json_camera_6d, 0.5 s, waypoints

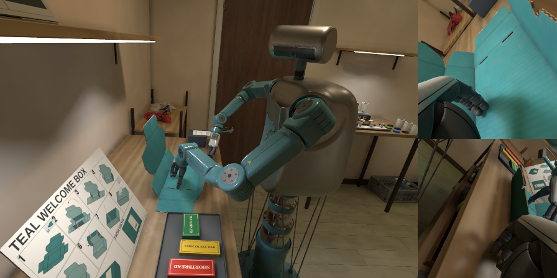R 19 104 1355, -16 91 39, -25 35 -90, 29, tips 16 16 107, 16 77 108, 6 44 74. L -151 188 1092, -26 91 31, 32 39 -86, 84, tips 14 3 124, 19 -95 125, 4 -95 125. Base. Camera 611, 7 -92 -38
{"right": {"position": [0.019, 0.104, 1.355], "rotation": [0.954, 0.244, -0.174, -0.254, 0.348, -0.903], "gripper": 0.029, "thumb": [0.016, 0.016, 0.107], "index": [0.016, 0.077, 0.108], "middle": [0.006, 0.044, 0.074]}, "left": {"position": [-0.151, 0.188, 1.092], "rotation": [0.910, 0.127, 0.394, 0.319, 0.390, -0.864], "gripper": 0.084, "thumb": [0.014, 0.003, 0.124], "index": [0.019, -0.095, 0.125], "middle": [0.004, -0.095, 0.125]}, "base": [0.000, 0.000, 0.000]}

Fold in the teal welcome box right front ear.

{"right": {"position": [-0.060, 0.094, 1.318], "rotation": [0.966, 0.172, -0.194, -0.244, 0.350, -0.905], "gripper": 0.029, "thumb": [0.016, 0.016, 0.107], "index": [0.016, 0.077, 0.108], "middle": [0.006, 0.044, 0.075]}, "left": {"position": [-0.150, 0.205, 1.094], "rotation": [0.915, 0.124, 0.384, 0.311, 0.388, -0.868], "gripper": 0.081, "thumb": [0.015, 0.001, 0.124], "index": [0.021, -0.095, 0.126], "middle": [0.004, -0.095, 0.125]}, "base": [0.000, 0.000, 0.000]}
